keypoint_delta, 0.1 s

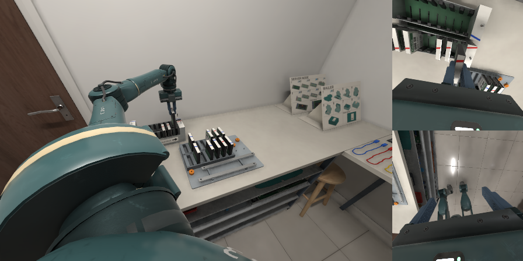R 370 225 29, 0 100 0, 59 0 -81, 110. L -132 344 648, 0 100 0, 94 0 34, 14. Base. Head 54 36. Camera 538, 0 59 81, 100 0 0

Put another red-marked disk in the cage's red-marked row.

R500500500 L500534500487500495513500505 B500500500 E499500
